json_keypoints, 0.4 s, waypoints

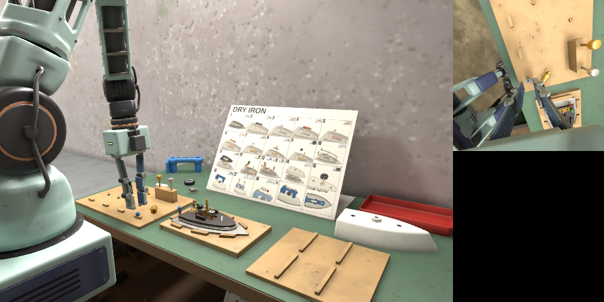R 337 185 903, 1 -9 -100, 100 4 0, 24. Base. Camera -108 -480 1204, 75 62 -23, 63 -78 -2
{"arm": {"points": [335.9, 195.8, 1022.1, 314.4, 184.4, 902.5, 358.8, 186.2, 902.6]}, "base": [0.0, 0.0, 0.000]}

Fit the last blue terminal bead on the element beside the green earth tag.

{"arm": {"points": [336.9, 197.5, 997.7, 315.6, 185.7, 878.1, 360.0, 188.2, 878.3]}}
